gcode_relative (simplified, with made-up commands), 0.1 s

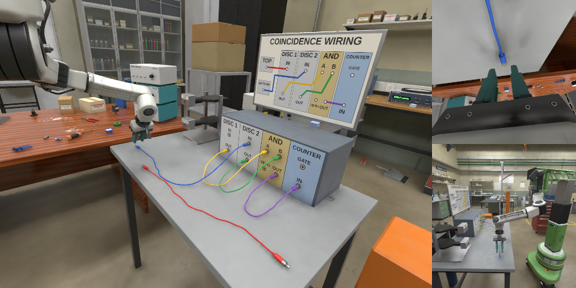R 823 305 53, 13 53 -84, -97 24 0, 28. Base. Camera 186 -531 457, 79 48 -39, 54 -84 5

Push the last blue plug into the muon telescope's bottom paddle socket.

G91 G1 X0.5 Y2.2 Z-9.4
